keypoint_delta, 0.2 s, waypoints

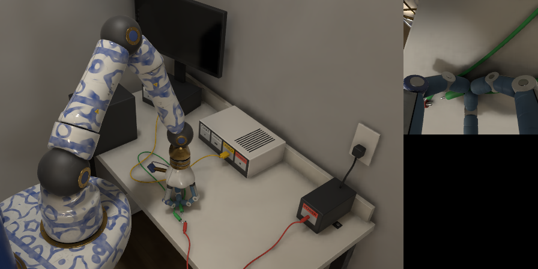R -23 997 942, 1 99 -11, 74 7 67, 3, tips 0 -10 132, 8 5 131, -8 5 132. Base. Camera 1000, 3 61 79, 100 -4 0

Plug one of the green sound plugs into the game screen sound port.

R508473506504501503495500500t500505497i497498498m506496496 B500500500
